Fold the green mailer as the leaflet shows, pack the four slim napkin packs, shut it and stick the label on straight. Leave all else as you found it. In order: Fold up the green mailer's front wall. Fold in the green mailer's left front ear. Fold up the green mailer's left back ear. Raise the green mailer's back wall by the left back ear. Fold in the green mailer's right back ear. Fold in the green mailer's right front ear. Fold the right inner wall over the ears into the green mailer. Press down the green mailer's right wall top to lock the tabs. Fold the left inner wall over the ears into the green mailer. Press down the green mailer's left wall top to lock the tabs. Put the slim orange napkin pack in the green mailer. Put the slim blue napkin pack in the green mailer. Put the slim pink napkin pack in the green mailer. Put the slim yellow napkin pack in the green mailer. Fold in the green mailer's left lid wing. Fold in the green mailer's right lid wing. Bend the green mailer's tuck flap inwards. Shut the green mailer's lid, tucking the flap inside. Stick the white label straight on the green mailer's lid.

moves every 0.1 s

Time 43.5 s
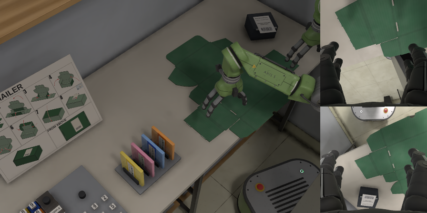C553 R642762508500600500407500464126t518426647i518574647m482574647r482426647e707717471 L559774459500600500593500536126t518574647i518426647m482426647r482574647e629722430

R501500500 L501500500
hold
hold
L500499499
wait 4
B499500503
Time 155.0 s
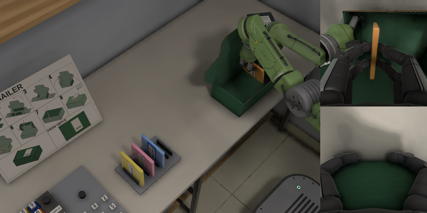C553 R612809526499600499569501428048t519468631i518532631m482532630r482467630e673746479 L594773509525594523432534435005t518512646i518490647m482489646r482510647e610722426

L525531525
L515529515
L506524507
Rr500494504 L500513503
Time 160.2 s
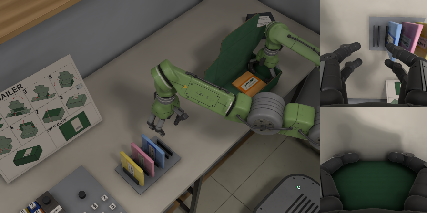C553 R612809526498600499569501428048t519468631i518532631m482533630r482468631e673746479 L502765429501600500428500431046t518530647i518469647m482469647r482531647e575716407

L473513476t500495500i500505500m500505500r500495500
L474519476t500495500i500505500m500505500r500495500
L481526483500500501500t500495500i500505500m500505500r500495500
L489529491t500495500i500505500m500505500r500495500
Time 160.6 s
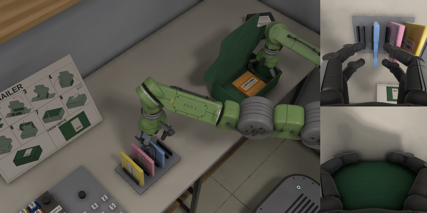C553 R612809526499600500569501428048t519468631i518532631m482533630r482468631e673746479 L493774420501600500428501431034t518524647i518474647m482475647r482525647e567716404

L496528497t500495500i500505500m500505500r500495500
Rm500500505 L499521501t500495500i500505500m500505500r500495500
L501513502t500495500i500505500m500505500r500495500
Lt500495500i500505500m500505500r500495500
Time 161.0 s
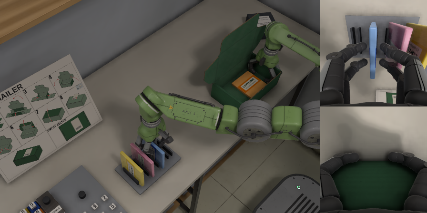C553 R612809526498600499569501428048t519468631i518532631m482533630r482468631e673746479 L492781420501600500428500431022t518518647i518480647m482481647r482519647e567720403

Lt500495500i500505500m500505500r500495500
Lt500495500i500505500m500505500r500495500
L500500501t500495500i500505500m500505500r500495500
Lt500495500i500505500m500505500r500495500
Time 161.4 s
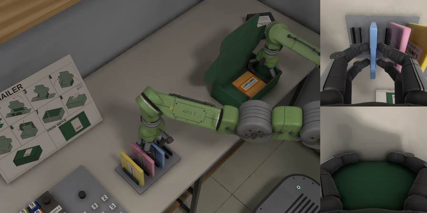C553 R612809526499600499569501428048t519468631i518532631m482533630r482468631e673746479 L492781420500600500428500431010t518512647i518486647m482486647r482514647e567720403

Lt500495500i500505500m500505500r500495500
Lt500500499i500501500m500500499r500495500
Lt500497498i500505498m500505498r500496498
Lt500493497i500510496m500510496r500492496
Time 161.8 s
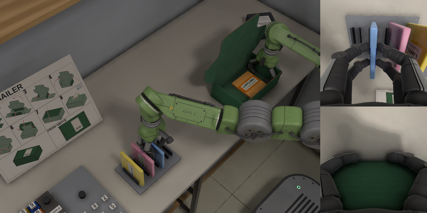C553 R612809526499600499569501428048t519468631i518532631m482533630r482468631e673746479 L492781420500600500428500431008t518511646i518487647m482487647r482511647e567720403

Lt500490496i500514494m500515494r500488494
Lt500490496i500514494
hold
L501499502r500488495
hold
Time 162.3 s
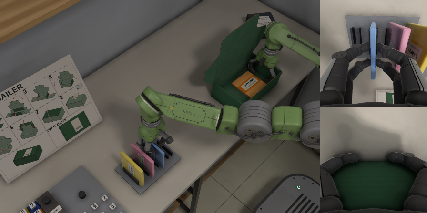C553 R612809526499600499569501428048t519468631i518532631m482533630r482468631e673746479 L492781420500600500428500431005t518509646i518488646m482489646r482510646e567720403

hold
hold
Re500496498 L500484501e500501500
L501468502
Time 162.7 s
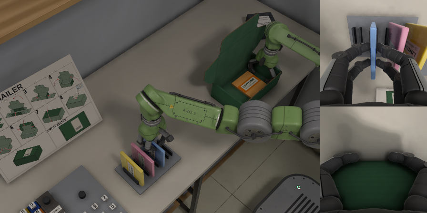C553 R612809526499600499569500428048t519468631i518532631m482533630r482468631e673745479 L492777420500600500428500431005t518509646i518488646m482489646r482510646e567720403

L503455504500500500500
L510452508
L520458518501500498500
L532472528502500497500
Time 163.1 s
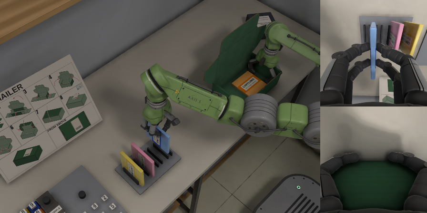C553 R612809526499600499569501428048t519468631i518532631m482533630r482468631e673744479 L498760425501600501428502431005t518509646i518488646m482489646r482510646e569714404

Rm500499505r500495503 L540486534503500496500
L543494537503500496500
L544500538503500496500
L544501537503501496500
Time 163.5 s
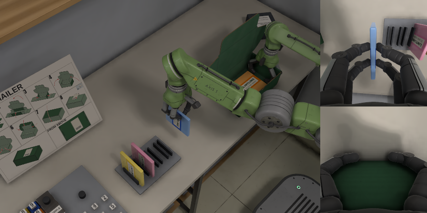C553 R612809526499600499569501428048t519468631i518532631m482532630r482468631e673744479 L516757440505600506428507431005t518509646i518488646m482489646r482510646e580714408

Re501504498 L544501537503501495500e526495506
L544500538503500495500
L544501538503500496500
L544501538503500496500
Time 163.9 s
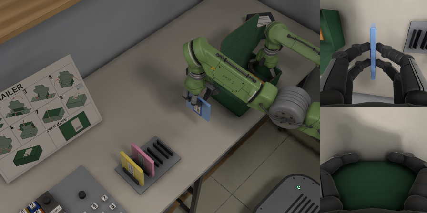C553 R612809526499600499569500428048t519468631i518532631m482532630r482467630e673744479 L535757455510599510428514432005t518509646i518488646m482489646r482510646e591713410

L543501539504500495500
L542501539504500495500
L542502539504500494500e514505507
Re501502498 L541503539505501494500e512510508
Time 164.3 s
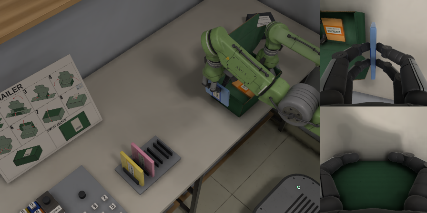C553 R612809526499600499569501428048t519468631i518532631m482532630r482467630e673745479 L553757470516598515429522433005t518509646i518488646m482489646r482510646e599713413

Rm500500504r500496503 L540503540505500494500
L540503540505500494500
L541507540504500495500
L540509539504500496500
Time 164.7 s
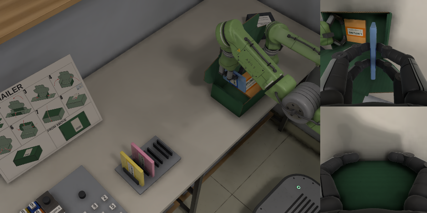C553 R612809526499600499569501428048t519468631i518532631m482532630r482467630e673744479 L570759487523595521431531435005t518509646i518488646m482489646r482510646e604716417

Rm500500505 L539513539503500497500
Rr500496504 L538518538502500498500
L537521537
L536524536
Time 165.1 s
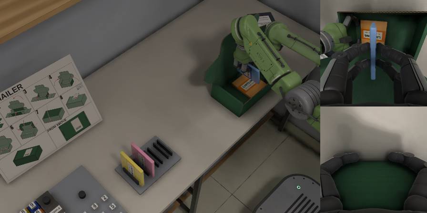C553 R612809526498600500569501428048t519468631i518532631m482533630r482468631e673744479 L586766502525594523431533435005t518509646i518488646m482489646r482510646e608719422

L532528532
L526530527
L516529517
L507525508
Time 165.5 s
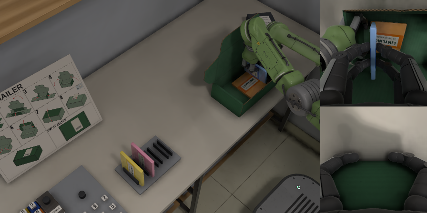C553 R612809526498600499569501428048t519468631i518532631m482533630r482468631e673744479 L596778512525594523432534435005t518509646i518488646m482489646r482510646e611723428

L501515502
L499506501501500500500
hold
Rr500496503
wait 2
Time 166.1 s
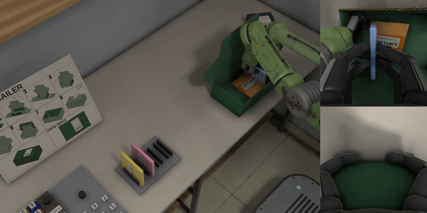C553 R612809526498600499569501428048t519468631i518532631m482533630r482468631e673744479 L596780512525594523432534436005t518509646i518488646m482489646r482510646e612725427

L499501500
hold
hold
hold
L497502499t500496499i500507498m500506498r500494498
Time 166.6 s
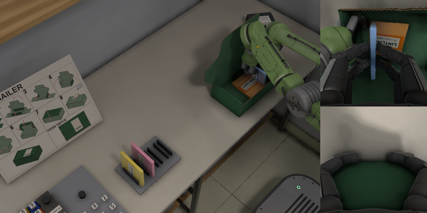C553 R612809526498600499569501428048t519468631i518532631m482533630r482468631e673744479 L596780512525594524431534436005t518509646i518488646m482489646r482510646e612725427

L495504497t500501500i500501500m500501500r500499500
L493507495i500499500m500499500r500501500
L492508493t500501500i500498500m500499500r500501500
L491512492t500501499m500498499r500502499
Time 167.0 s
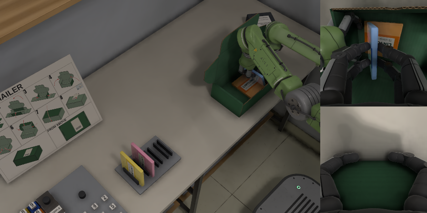C553 R612809526498600499569501428048t519468631i518532631m482533630r482468631e673744479 L593783509525594524432534436010t518512647i518486647m482487647r482513647e611726426

L490515491t500502499i500497499m500497499r500502499
L490518491t500510500i500491500m500491500r500509500
L491518493t500517500i500484499m500484500r500516500
L492518494t500518500i500482500m500482501r500518500
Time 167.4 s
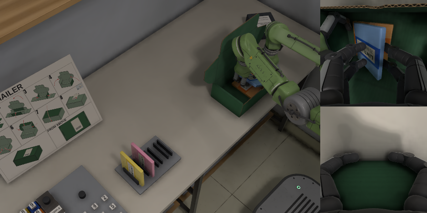C553 R612809526498600499569501428048t519468631i518532631m482533630r482468631e673744479 L589790505525594523432534436035t518525647i518475646m482475646r482524646e610729423

L493518495t500512500i500488500
L495518496r500507500
L496516497m500498500
L496513497
